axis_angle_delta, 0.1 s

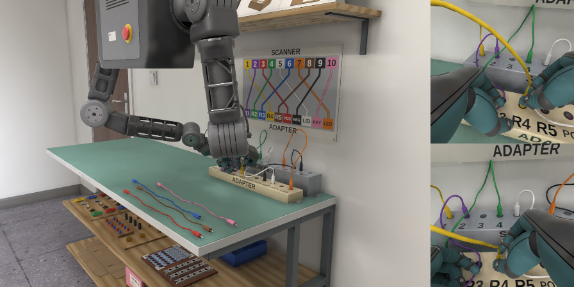R 432 61 70, 15 55 -82, 96 -26 0, 3, tips 15 34 124, 17 59 125, 6 44 70, -10 40 63. L 400 98 50, 28 -49 -82, -86 -51 1, 12, tips 15 -29 125, 15 -69 124, 6 -44 74, -10 -41 66. Base. Camera -510 -971 444, 60 77 -20, 79 -61 0

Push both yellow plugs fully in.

right position: -0.5 -0.5 0.9; rotation: -0.59 0.01 -0.81 0.1; gripper: 1.4; thumb: 0.0 -0.7 0.1; index: -0.2 0.9 0.0; middle: 0.0 -0.1 0.3; ring: 0.0 0.0 0.3
left position: 0.0 0.1 0.7; rotation: 0.93 0.22 -0.30 3.4; gripper: 1.4; thumb: 0.0 0.0 0.0; index: -0.1 -0.3 0.0; middle: 0.0 0.0 0.0; ring: 0.0 0.0 0.0
base: 0.0 0.0 0.0
